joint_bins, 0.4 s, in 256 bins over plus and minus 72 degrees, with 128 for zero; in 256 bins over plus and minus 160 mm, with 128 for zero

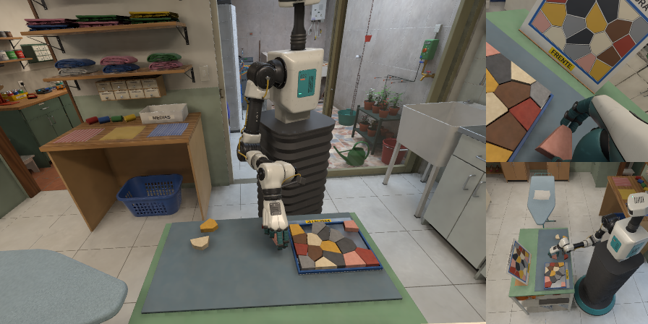R joints -3 14 108 0 -71 23, 431 -330 71, 0 1 -100, 95 -31 -1, 43, tips 15 18 124, 24 76 126, 6 75 125, -10 42 56, -22 42 51. Torso joints 454. Base. Camera 889 -602 674, -82 29 -49, 36 93 -6

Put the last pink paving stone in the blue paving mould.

128 130 127 130 129 129 74 128 128 128 128 128 128 128 128 128 128 128 128 128 128 128 128 109 196 128
